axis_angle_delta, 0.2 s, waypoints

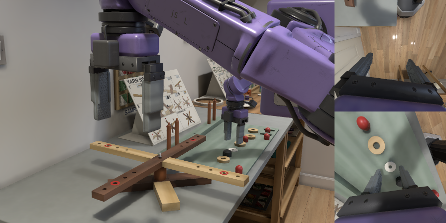R 322 -352 57, 0 0 -100, -90 43 0, 50. L 260 500 354, 0 0 -100, -98 21 0, 94. Base. Camera -24 935 490, 43 -87 -24, -90 -44 0

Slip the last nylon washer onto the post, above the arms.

right position: 0.0 0.0 -3.0; rotation: 0.69 0.66 0.30 0.1
left position: 0.0 0.0 0.0
base: 0.0 0.0 0.0
